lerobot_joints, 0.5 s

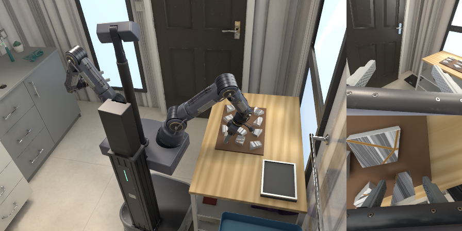R joints 70 30 21 109 -20 52 -122, 250 -427 807, -15 36 -92, -98 4 17, 70. L joints 98 9 15 117 62 99 34, 274 414 1074, 83 -56 -7, -56 -83 3, 110. Torso joints 499. Base. Camera -982 -775 2060, 67 38 -64, 42 -90 -10
{"right_j1.pos": 69.7, "right_j2.pos": 29.6, "right_j3.pos": 20.5, "right_j4.pos": 108.7, "right_j5.pos": -20.1, "right_j6.pos": 51.5, "right_j7.pos": -121.9, "right_grip.pos": 64, "left_j1.pos": 98.1, "left_j2.pos": 8.7, "left_j3.pos": 14.9, "left_j4.pos": 116.9, "left_j5.pos": 61.6, "left_j6.pos": 99.1, "left_j7.pos": 33.9, "left_grip.pos": 100, "t1.pos": 498.8, "forward.pos": 0.0, "left.pos": 0.0, "turn_left.pos": 0.0}

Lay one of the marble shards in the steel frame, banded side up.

{"right_j1.pos": 78.9, "right_j2.pos": 41.3, "right_j3.pos": 24.8, "right_j4.pos": 93.5, "right_j5.pos": -8.9, "right_j6.pos": 71.3, "right_j7.pos": -135.0, "right_grip.pos": 64, "left_j1.pos": 98.1, "left_j2.pos": 8.5, "left_j3.pos": 14.9, "left_j4.pos": 116.9, "left_j5.pos": 61.7, "left_j6.pos": 99.2, "left_j7.pos": 34.0, "left_grip.pos": 100, "t1.pos": 497.8, "forward.pos": -0.1, "left.pos": 0.1, "turn_left.pos": 0.0}
